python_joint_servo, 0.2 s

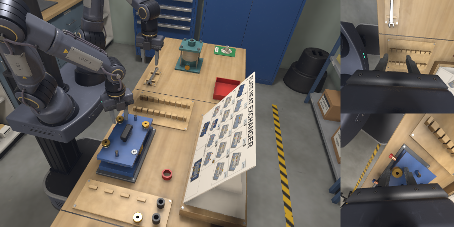R joints -2 19 19 125 -34 49 -87, 338 -139 105, 0 1 -100, 74 67 0, 39. L joints -41 12 -24 111 -16 65 115, 371 156 202, 0 0 -100, 100 0 0, 50. Torso joints 482. Base. Camera 668 -753 756, -15 72 -67, 97 24 4
right.servo_j([-0.031, 0.336, 0.328, 2.189, -0.587, 0.850, -1.515])
right.gripper.move(0.039)
left.servo_j([-0.707, 0.204, -0.416, 1.944, -0.281, 1.127, 2.004])
left.gripper.move(0.050)
torso.move(0.482)
base.move(0.000, 0.000, 0.000)

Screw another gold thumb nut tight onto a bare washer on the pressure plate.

right.servo_j([0.055, 0.344, 0.425, 2.194, -0.629, 0.862, -2.018])
